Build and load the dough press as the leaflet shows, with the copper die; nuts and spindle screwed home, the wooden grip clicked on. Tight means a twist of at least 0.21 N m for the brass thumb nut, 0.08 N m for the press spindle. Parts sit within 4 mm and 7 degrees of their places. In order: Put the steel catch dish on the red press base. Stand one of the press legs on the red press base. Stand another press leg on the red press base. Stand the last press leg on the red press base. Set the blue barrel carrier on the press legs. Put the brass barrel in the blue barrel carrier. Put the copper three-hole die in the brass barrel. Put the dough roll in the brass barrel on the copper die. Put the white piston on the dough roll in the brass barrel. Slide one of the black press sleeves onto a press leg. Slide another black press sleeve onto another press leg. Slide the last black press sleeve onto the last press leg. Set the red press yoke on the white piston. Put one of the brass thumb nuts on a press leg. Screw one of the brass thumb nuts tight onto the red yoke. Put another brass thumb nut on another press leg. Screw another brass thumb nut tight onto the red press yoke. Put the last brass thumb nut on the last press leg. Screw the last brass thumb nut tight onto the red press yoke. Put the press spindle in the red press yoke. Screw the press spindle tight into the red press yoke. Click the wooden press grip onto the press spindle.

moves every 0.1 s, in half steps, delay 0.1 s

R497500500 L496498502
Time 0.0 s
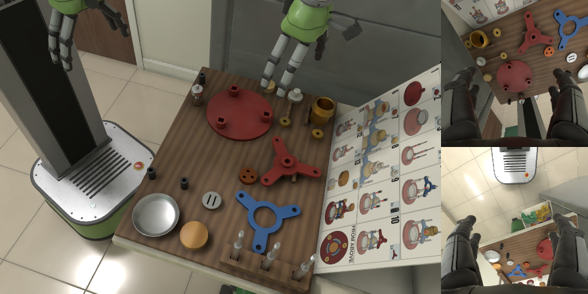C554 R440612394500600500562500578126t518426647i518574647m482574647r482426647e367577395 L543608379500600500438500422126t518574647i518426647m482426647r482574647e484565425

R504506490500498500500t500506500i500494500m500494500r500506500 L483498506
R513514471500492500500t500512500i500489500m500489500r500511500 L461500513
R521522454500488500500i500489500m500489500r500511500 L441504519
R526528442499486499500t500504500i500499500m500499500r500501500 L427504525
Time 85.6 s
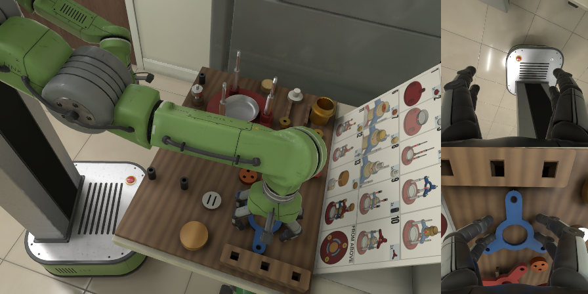C554 R533659318500600500403500526069t518458645i518543645m482544645r482456645e458586335 L437707438500600500503500400126t518574647i518426647m482426647r482574647e373604455

Rt500505492i500495493m500500501r500501500
Rt500504494i500496493m500500502
Rt500503496i500496493
Ri500496494
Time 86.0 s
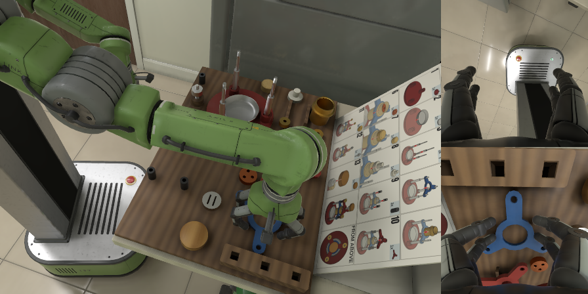C554 R533659318500600500403500526057t518464636i518536637m482544644r482457644e458586335 L437707438500600500503500400126t518574647i518426647m482426647r482574647e373604455

Rt500501499i500495495
Rt500501498i500495497
Ri500495498
Rt500501498
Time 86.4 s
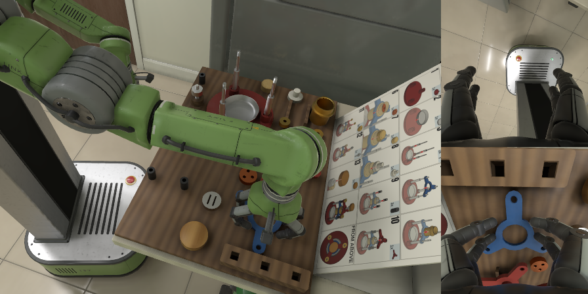C554 R533659318500600500403500526048t518466634i518530631m482543645r482457644e458586335 L437707438500600500503500400126t518574647i518426647m482426647r482574647e373604455

Ri500495500
Rt500501499i500495500
Rt500501499i500495500
Rt500500502i500495500
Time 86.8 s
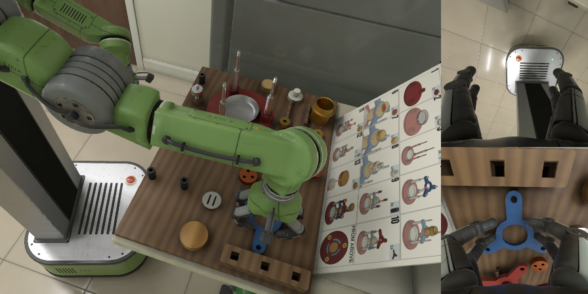C554 R533659318500600500403500526042t518467632i518525630m482543645r482457644e458586335 L437707438500600500503500400126t518574647i518426647m482426647r482574647e373604455

Rt500496505i500495500
Rt500496505i500495500
Ri500495500
Ri500495500
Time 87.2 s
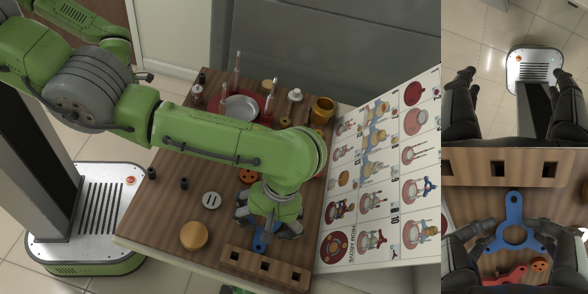C554 R533659318500600500403500526040t518463637i518520630m482543645r482457644e458586335 L437707438500600500503500400126t518574647i518426647m482426647r482574647e373604455

Ri500495500
Ri500495500
Ri500495500
Ri500495500
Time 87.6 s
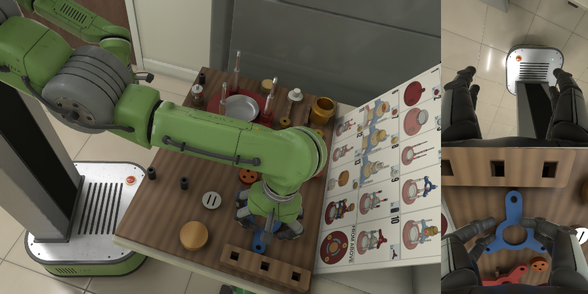C554 R533659318500600500403500526035t518463637i518514630m482543645r482457644e458586335 L437707438500600500503500400126t518574647i518426647m482426647r482574647e373604455

Ri500495500
Ri500495500
Ri500495500
Ri500495500
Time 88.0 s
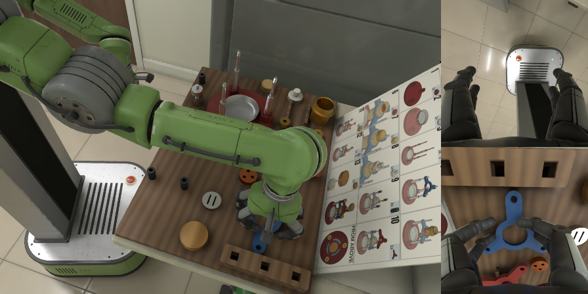C554 R533659318500600500403500526029t518463637i518508630m482543645r482457644e458586335 L437707438500600500503500400126t518574647i518426647m482426647r482574647e373604455

Rt500503500i500499499m500494500r500506500
Rt500507498i500495496m500486499r500514499
Rt500512496i500491492m500477496r500522496
Rt500513496i500489492m500473495r500526495
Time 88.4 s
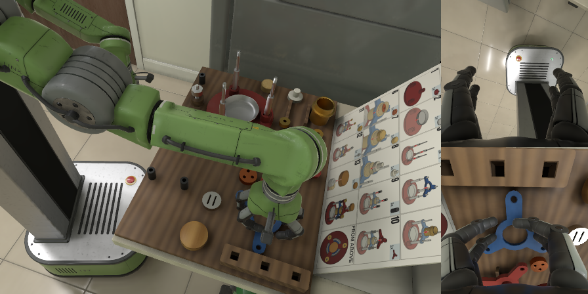C554 R533659318500600500403500526021t518468636i518504628m482542645r482459644e458586335 L437707438500600500503500400126t518574647i518426647m482426647r482574647e373604455

Rt500507498i500494496m500477496r500523496
Rt500498501i500502502m500485498r500514498
Rt500496500i500503504m500488497r500511497
R497504500i500502502m500487496r500512496
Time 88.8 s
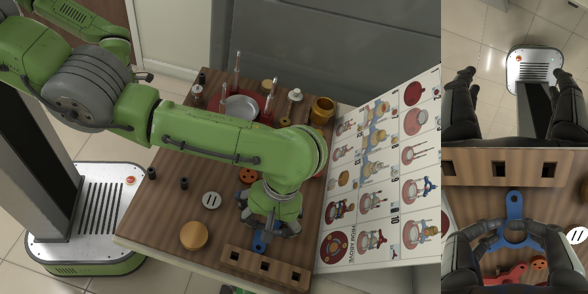C554 R533658318500600500403500526007t518475634i518498624m482537644r482464644e458586335 L437707438500600500503500400126t518574647i518426647m482426647r482574647e373604455

Rt500501499i500499500m500485496r500514496
R497502500i500498498m500484496r500515496
Rt500502499i500497498m500482496r500516496
Rt500502499m500481495r500518495
Rt500502499i500498499m500480495r500519495
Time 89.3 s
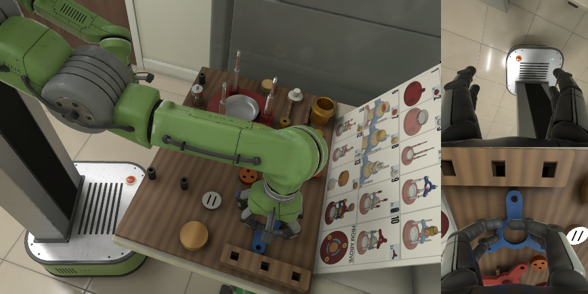C554 R533658318500600500403500526005t518475633i518496624m482537643r482464643e458586335 L437707438500600500503500400126t518574647i518426647m482426647r482574647e373604455

Rt500502500i500498499m500479495r500520495
Rt500502500i500498499m500478495r500521495
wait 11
R497498500
R497496500
R497490500m500478494
R499472501
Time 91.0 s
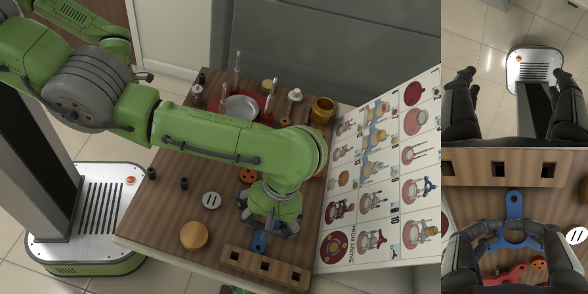C554 R532658318500600500403500526001t518478633i518494623m482537643r482464643e458586336 L437707438500600500503500400126t518574647i518426647m482426647r482574647e373604455

R497448506
R494414521500504500500
R490390540500510500500
R487386567500516500500
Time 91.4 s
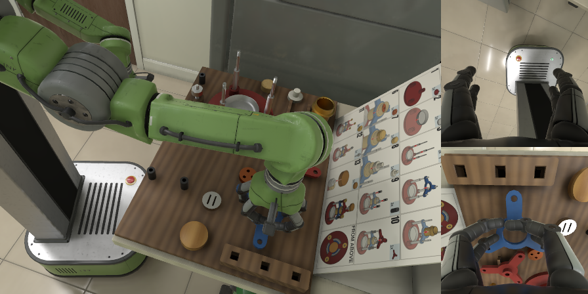C554 R532649319500600500404500527000t518478632i518494623m482537643r482464643e457584336 L437707438500600500503500400126t518574647i518426647m482426647r482574647e373604455

R480396588501520501500
R477414607501522501500
R476428617501526501500
R476444625500528503500
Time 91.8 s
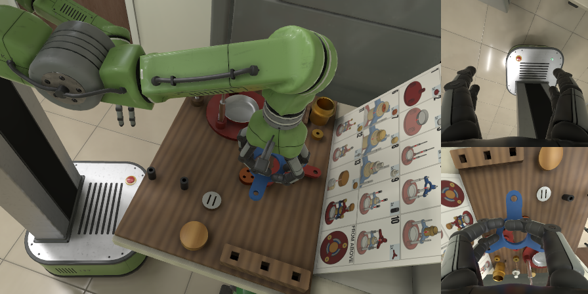C554 R529628336501600500408501539000t518478632i518494623m482537643r482463643e453581343 L437706438500600500503500400126t518574647i518426647m482426647r482574647e373604455

R475454630500528503500
R474464634501528501500e492480550 Le499500499
R471474634501530501500e492482550
R471482631501530501500e495482550
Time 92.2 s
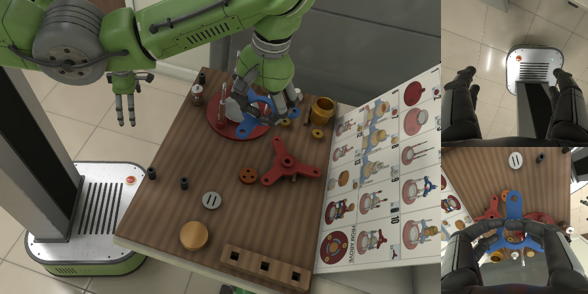C554 R524618362501600499417501556000t518478632i518494623m482537643r482464643e451578353 L437707438500600500503500400126t518574647i518426647m482426647r482574647e373604455

R473488625503528500500e499490548
R478492600503522500500e503496538
R484498567503514500500e502500527
R491498533501508501500e502500513
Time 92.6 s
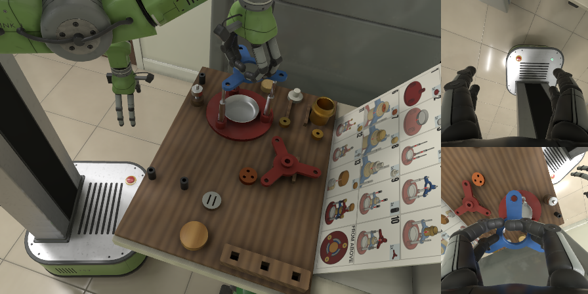C554 R520616387500600499430501571000t518478632i518494623m482537643r482464643e450575363 L437707438500600500503500400126t518574647i518426647m482426647r482574647e373604455

hold
R499498499503500500500
hold
hold
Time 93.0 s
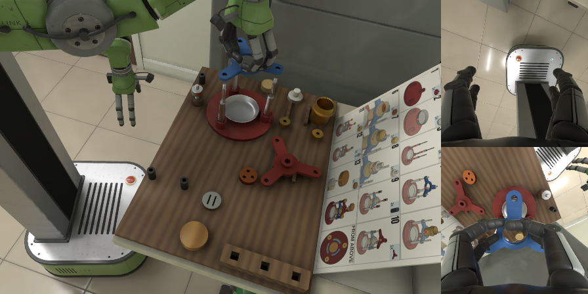C554 R519616391500600500433500574000t518478632i518494623m482537643r482463643e450575364 L437707438500600500503500400126t518574647i518426647m482426647r482574647e373604455

hold
hold
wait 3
R499508499496500502500
R499520499493498504500
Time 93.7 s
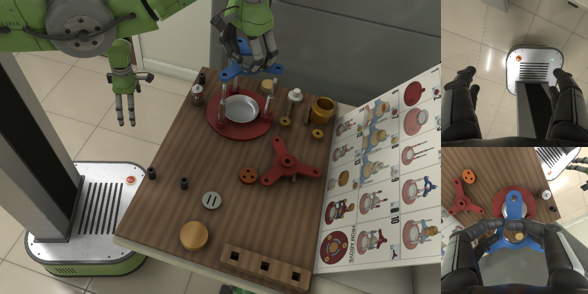C554 R519616391500600500432500574000t518478632i518494623m482537643r482463643e450576364 L437707438500600500503500400126t518574647i518426647m482426647r482574647e373604455

R499524499
R499518499
R497516497
R497518497
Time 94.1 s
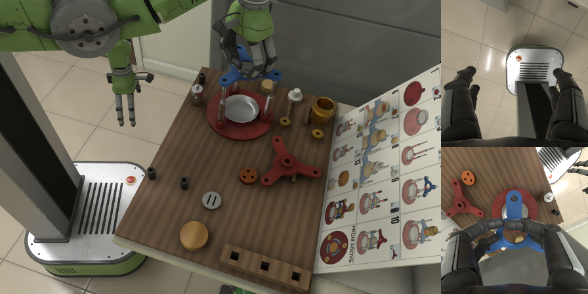C554 R519620391498600497432500573000t518478632i518494623m482537643r482463643e451577365 L437707438500600500503500400126t518574647i518426647m482426647r482574647e373604455

R497526497
R499534499
R497542500
R497540500
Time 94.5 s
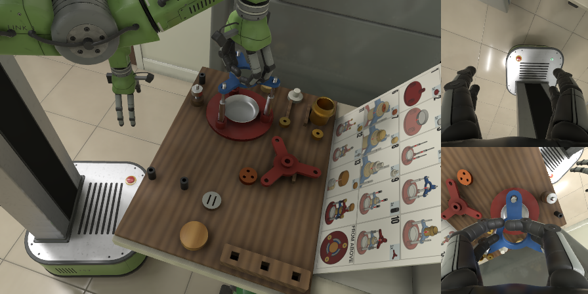C554 R519626391498600497432501573000t518478632i518494623m482537643r482463643e451580365 L437707438500600500503500400126t518574647i518426647m482426647r482574647e373604455

R499534499
R499526499
hold
hold
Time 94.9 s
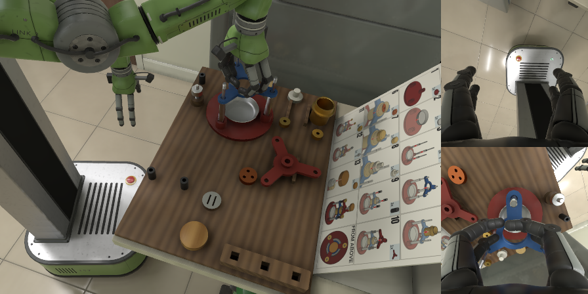C554 R519634391498600497432500573000t518478632i518494623m482537643r482463643e450584365 L437707438500600500503500400126t518574647i518426647m482426647r482574647e373604455

R499498499
hold
hold
hold
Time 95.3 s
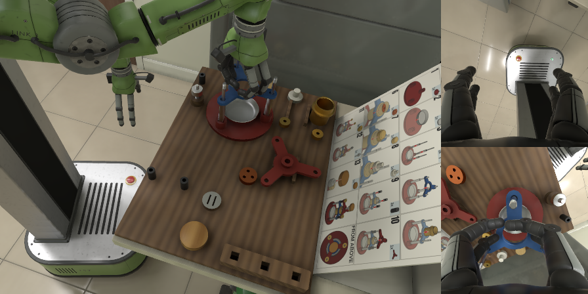C554 R519634391498600497432501573000t518478632i518494623m482537643r482463643e450584365 L437707438500600500503500400126t518574647i518426647m482426647r482574647e373604455

hold
Rt500500499i500501501m500479495r500520495
Rt500492506i500509509m500488501r500511501
Rt500475514i500538525m500508506r500491506
Rt500457515i500559526m500523506r500471506
Rt500458508i500563517m500537502r500464502
Ri500549501m500534499
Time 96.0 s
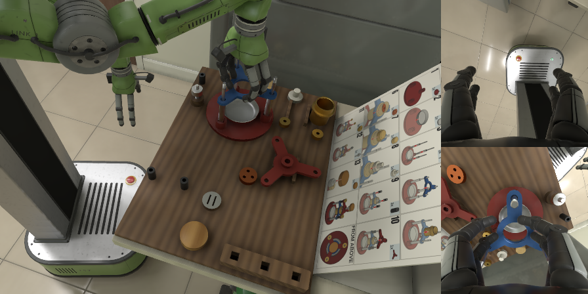C554 R519633391498600498432500573074t518446648i518536650m482547650r482447650e450584365 L437706438500600500503500400126t518574647i518426647m482426647r482574647e373604455

Rt500488498i500528495r500486497
hold
Rm500502499
R496498499
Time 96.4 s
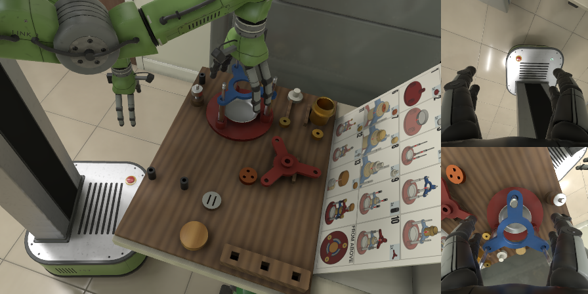C554 R519634391498600497432500573126t518427647i518572648m482573647r482427647e450584365 L437707438500600500503500400126t518574647i518426647m482426647r482574647e373604455

R497492497t500508500i500497499m500497499r500503499
R497470497t500513500i500491500m500491500r500509500
R500442492500502500500t500512500i500488500m500489500r500511500
R503414476500504500500t500508500i500488500m500489500r500511500
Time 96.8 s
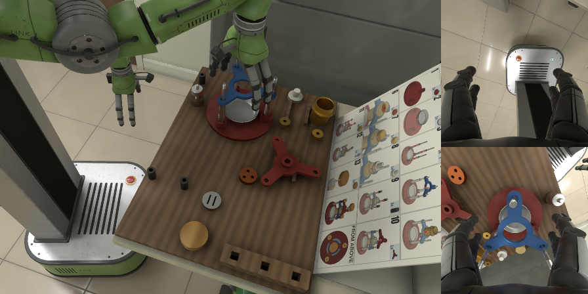C554 R519632391498600497432501573120t518434647i518570647m482570647r482431647e450584365 L437707438500600500503500400126t518574647i518426647m482426647r482574647e373604455

R510406452500508500500t500505500i500489500m500489500r500510500e509436484 Le500500500
R518418422500512500500t500504500i500489500m500489500r500510500e509430470 Le499500499
R523442393500516500500t500504500i500489500m500489500r500510500e508442459 Le499500501
R528468376500518500500t500506500i500489500m500489500r500510500
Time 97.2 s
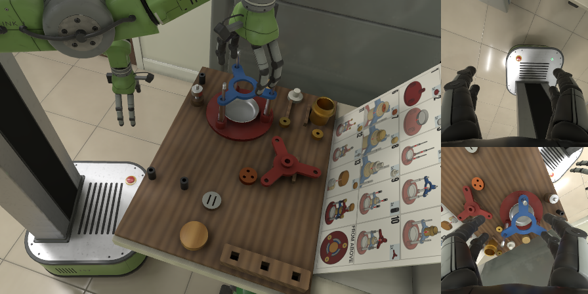C554 R521615382499600498436501577097t518443647i518555647m482556647r482444647e451572361 L437707438500600500503500400126t518574647i518426647m482426647r482574647e373604455

R529490369500520500500t500507500i500489500m500489500r500510500
R531506370500520500500t500508500i500489500m500489500r500511500
R529518372500520500500t500508500i500488500m500489500r500511500
R528526376500518497500t500508500i500490500m500489500r500511500
